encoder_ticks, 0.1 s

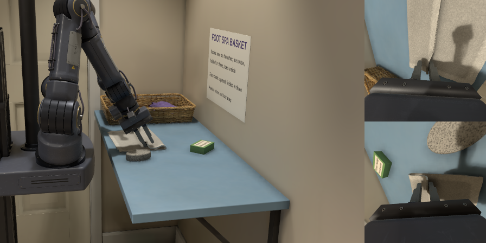R joints -77 40 -46 134 -49 7 174, 371 -48 28, 48 1 -88, -88 -1 -48, 19. L joints -11 18 8 144 -99 30 20, 358 157 26, 47 3 -88, -88 -5 -47, 18. Torso joints 406. Base. Camera 49 -1615 538, 27 93 -26, 96 -27 4
1174,2504,1528,3569,1496,2127,4024,19,1918,2252,2136,3685,926,2391,2278,18,406,0,0,2048

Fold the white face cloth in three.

1167,2492,1530,3573,1498,2139,4022,19,1915,2241,2139,3691,936,2393,2273,18,406,0,0,2048
